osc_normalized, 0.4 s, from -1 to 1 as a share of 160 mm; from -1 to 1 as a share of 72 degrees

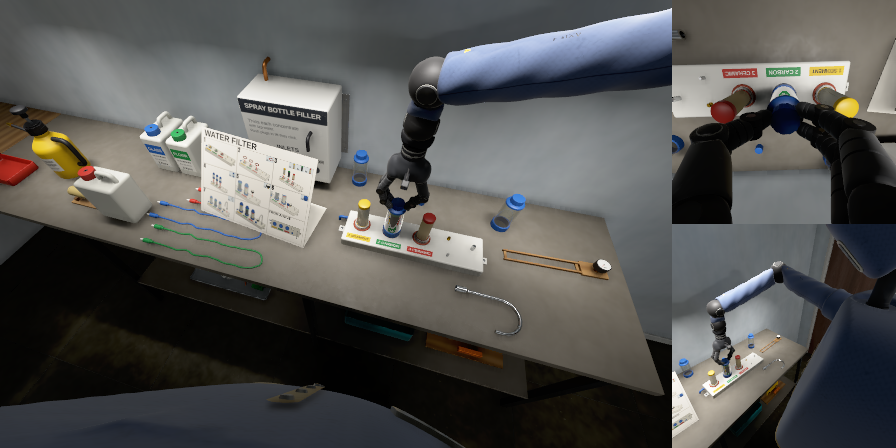R 725 -1 183, 0 1 -100, 9 100 1, 29, tips 0 -26 176, 15 24 176, -15 28 178. Base. Camera 129 17 824, 58 17 -80, 28 -96 0

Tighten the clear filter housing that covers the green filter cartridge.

[-0.004, 0.003, -0.002, -0.002, 0.001, -0.179, 0.84, 0.000, 0.016, -0.004, 0.000, 0.003, 0.008, 0.000, -0.009, -0.001, 0.000, 0.000, 0.000]
